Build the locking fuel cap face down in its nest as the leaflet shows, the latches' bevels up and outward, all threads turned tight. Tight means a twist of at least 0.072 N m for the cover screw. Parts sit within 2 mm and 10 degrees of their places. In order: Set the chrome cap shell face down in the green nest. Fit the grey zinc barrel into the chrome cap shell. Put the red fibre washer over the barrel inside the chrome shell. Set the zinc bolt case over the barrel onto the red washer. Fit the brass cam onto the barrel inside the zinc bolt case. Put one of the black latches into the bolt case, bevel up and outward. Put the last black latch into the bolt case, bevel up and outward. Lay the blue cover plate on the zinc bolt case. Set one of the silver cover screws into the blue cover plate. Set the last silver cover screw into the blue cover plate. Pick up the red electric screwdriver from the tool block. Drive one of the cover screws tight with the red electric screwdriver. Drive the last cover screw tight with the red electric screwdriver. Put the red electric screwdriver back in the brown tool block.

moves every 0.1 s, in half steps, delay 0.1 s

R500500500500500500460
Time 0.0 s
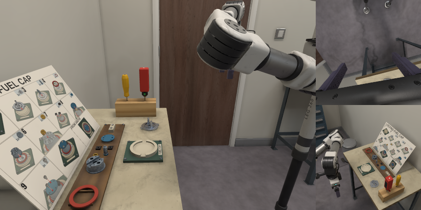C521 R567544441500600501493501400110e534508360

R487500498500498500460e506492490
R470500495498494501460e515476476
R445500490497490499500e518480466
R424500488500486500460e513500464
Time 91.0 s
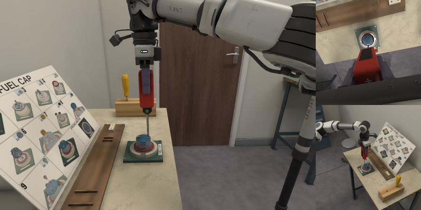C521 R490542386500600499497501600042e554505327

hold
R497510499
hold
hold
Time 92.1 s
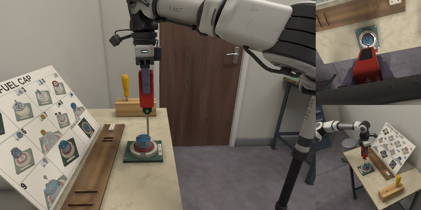C521 R490542386501600499494501600042e554504327

R500500500501492502500
R500496500
R500488500
R498478501
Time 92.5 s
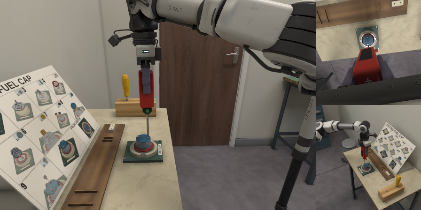C521 R490542386501600499490501599042e554504327

R496474500
R484480499
R472490499
R466496500
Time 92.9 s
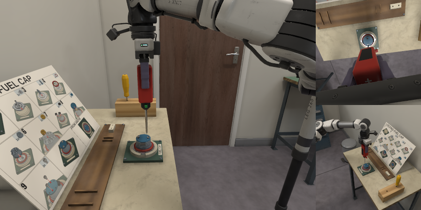C521 R487538386500600500490500599042e552502330

R468500499
R479504500
R490506498
R496502500
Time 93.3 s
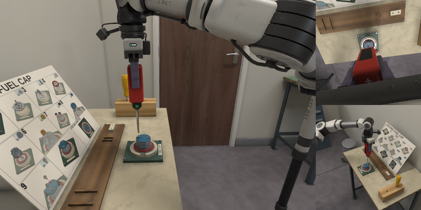C521 R482539386500600500490500599042e550503332

hold
R500498500
hold
hold
R503502501
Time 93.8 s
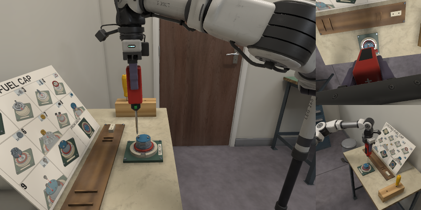C521 R481539386500600500490500599042e550503332

R504508500
R504512500
R502510499
R500510500
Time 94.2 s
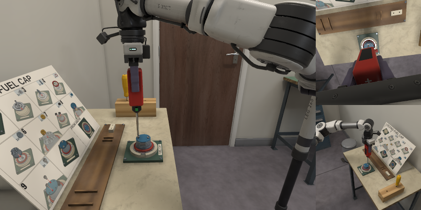C521 R482541386500600500490500599042e550504331

R500512500
R500514500
hold
R497512499
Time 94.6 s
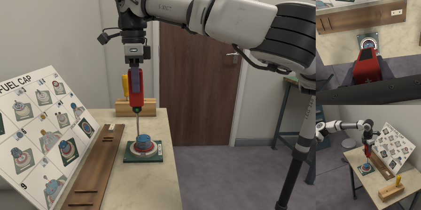C521 R482541386500600500490500599042e550504331

hold
hold
hold
hold
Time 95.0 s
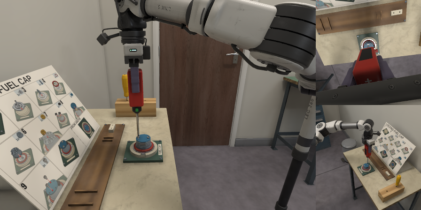C521 R482541386500600500490500599042e550504331

hold
hold
hold
R500512500
